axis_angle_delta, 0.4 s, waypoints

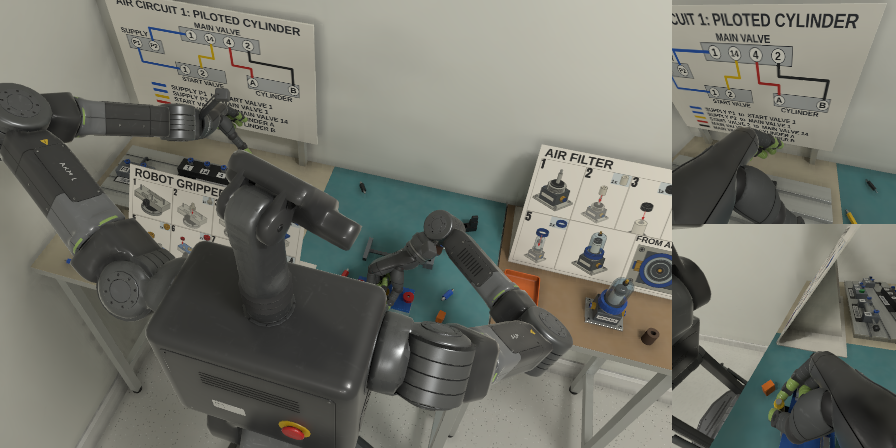R 305 -93 76, -61 -3 -79, -1 100 -3, 3, tips 18 33 124, 16 57 125, 7 45 62, -10 43 55, -22 42 51. L 532 303 271, 29 -51 -81, -87 -50 0, 96, tips 15 12 123, 21 -106 124, 4 -106 125, -13 -107 122, -28 -104 102. Base. Camera -355 -198 1159, 61 19 -77, 30 -95 0

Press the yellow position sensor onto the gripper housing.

right position: 0.0 0.0 -0.3; rotation: 0.97 -0.22 -0.05 0.2; gripper: 0.6; thumb: 0.0 -0.1 0.0; index: 0.0 0.3 0.0; middle: 0.0 0.0 0.0; ring: 0.0 0.0 0.0; little: 0.0 0.0 0.0
left position: 0.0 0.0 0.0; rotation: 0.69 -0.71 0.09 0.1
base: 0.0 0.0 0.0
